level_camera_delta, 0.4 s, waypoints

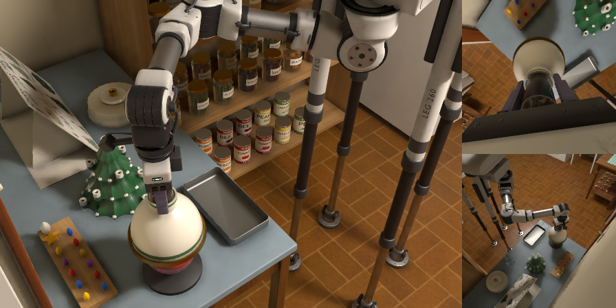R -136 768 670, 0 100 0, -14 0 99, 57. Camera 1774, 0 70 71, 100 0 0

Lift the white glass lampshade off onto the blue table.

R498351505500500500494
